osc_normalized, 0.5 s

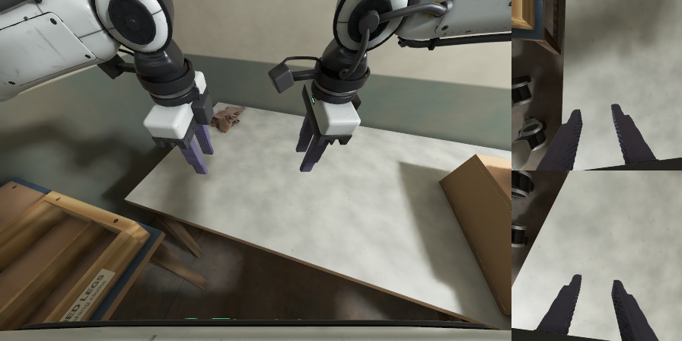R 433 -113 1056, 17 1 -99, 98 4 17, 45. L 425 117 1057, 17 0 -99, 98 -11 17, 44. Base. Head 0 49. Camera 149 -1 1332, 66 0 -75, 0 -100 0

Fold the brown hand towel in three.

[0.000, 0.000, 0.000, 0.000, 0.000, 0.000, 0.30, 0.000, 0.000, 0.000, 0.000, 0.000, 0.000, 0.32, 0.424, -0.047, -0.355, 0.000, 0.000]
